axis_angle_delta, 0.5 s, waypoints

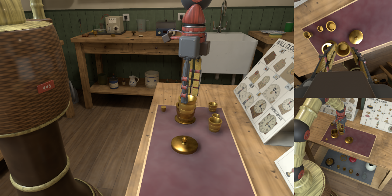R 627 200 958, 0 -1 -100, 0 -100 1, 58. Camera 797 -368 1223, -44 78 -44, 87 48 -2

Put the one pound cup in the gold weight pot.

position: -2.7 7.4 -0.8; rotation: 0.98 0.17 0.13 0.4; gripper: 4.9
